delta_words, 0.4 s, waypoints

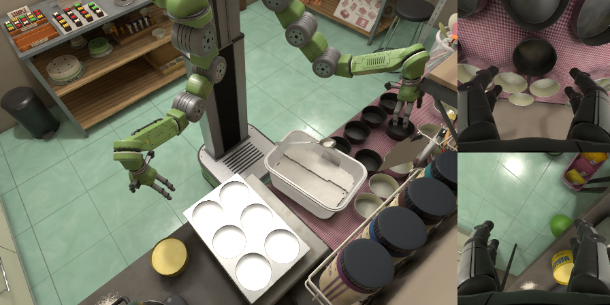R -366 934 501, 0 100 0, 97 0 -25, 126, tips 18 -74 147, 18 74 147, -18 74 147, -18 -74 147. L 648 917 787, 23 95 -20, 66 -1 75, 117, tips 18 67 147, 18 -66 147, -18 -66 147, -18 66 147. Base. Camera 1032, -7 82 57, 100 8 0

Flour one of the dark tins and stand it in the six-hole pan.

R right 0i500500500m500500500r500500500 L right 2 down 64 tipaway 0 close 1t500500500i500500500m500500500r500500500 B500500500
